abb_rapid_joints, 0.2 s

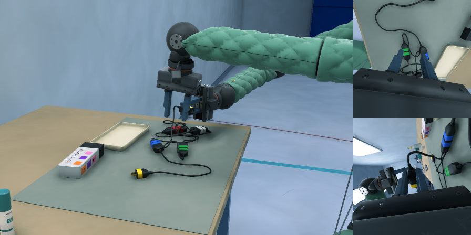R joints 65 -14 -88 66 -39 -11 14, 739 613 120, 35 94 0, 0 0 -100, 19. L joints 56 79 -53 88 -93 87 96, 723 738 138, 10 -7 -99, 99 -2 10, 41. Torso joints 681. Camera 370 1745 458, 31 -90 -29, -94 -33 2
T_ROB_R: MoveAbsJ [65.4,-14.2,-87.9,65.9,-39.2,-11.2,14.2], vmax, fine, tool0;
T_ROB_R: g_MoveTo 19.0;
T_ROB_L: MoveAbsJ [56.5,79.0,-52.6,88.3,-93.5,87.4,95.8], vmax, fine, tool0;
T_ROB_L: g_MoveTo 41.3;
Set_torso [681.4];

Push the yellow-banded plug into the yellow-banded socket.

T_ROB_R: MoveAbsJ [61.6,-14.8,-80.6,62.0,-45.7,2.9,13.7], vmax, fine, tool0;
T_ROB_R: g_MoveTo 0.0;
T_ROB_L: MoveAbsJ [56.5,78.6,-53.2,86.0,-97.4,86.4,80.5], vmax, fine, tool0;
